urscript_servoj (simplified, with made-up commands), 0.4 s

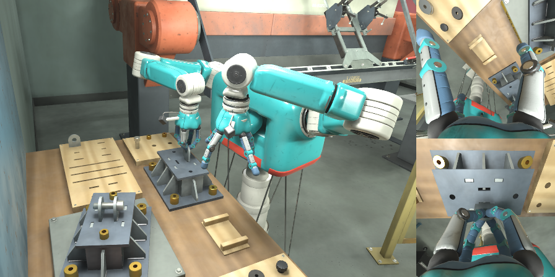R joints 100 31 -72 106 -78 91 61, 352 -18 123, -1 -3 -100, -81 -58 2, 5, tips 0 -9 122, 9 0 122, 0 10 122, -9 0 122. L joints 107 74 -77 103 -65 98 52, 428 277 240, 1 -1 -100, 100 -4 1, 126, tips 0 71 123, 95 0 110, 0 -72 123, -90 0 114. Torso joints 400. Base. Camera 903 790 616, -56 -71 -43, -80 59 7
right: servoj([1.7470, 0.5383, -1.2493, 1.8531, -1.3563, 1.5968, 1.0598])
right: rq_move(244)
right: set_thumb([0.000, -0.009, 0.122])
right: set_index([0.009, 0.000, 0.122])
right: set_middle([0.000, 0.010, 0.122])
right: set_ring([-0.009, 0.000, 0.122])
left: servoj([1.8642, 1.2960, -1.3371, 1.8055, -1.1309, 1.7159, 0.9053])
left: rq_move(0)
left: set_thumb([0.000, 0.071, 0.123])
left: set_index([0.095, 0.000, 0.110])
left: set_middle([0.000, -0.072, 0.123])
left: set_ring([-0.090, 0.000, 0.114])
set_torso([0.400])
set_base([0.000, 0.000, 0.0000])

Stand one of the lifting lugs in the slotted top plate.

right: servoj([1.7335, 0.5368, -1.2605, 1.8603, -1.3732, 1.5856, 1.0620])
right: rq_move(255)
right: set_thumb([0.000, 0.010, 0.108])
right: set_index([-0.021, 0.001, 0.097])
right: set_middle([0.000, -0.020, 0.097])
right: set_ring([0.018, 0.001, 0.101])
left: servoj([1.8643, 1.2952, -1.3372, 1.8049, -1.1309, 1.7160, 0.9055])
left: set_thumb([0.000, 0.072, 0.123])
left: set_index([0.097, 0.000, 0.108])
left: set_middle([0.000, -0.072, 0.124])
left: set_ring([-0.093, 0.000, 0.110])
set_base([0.000, 0.000, 0.0001])
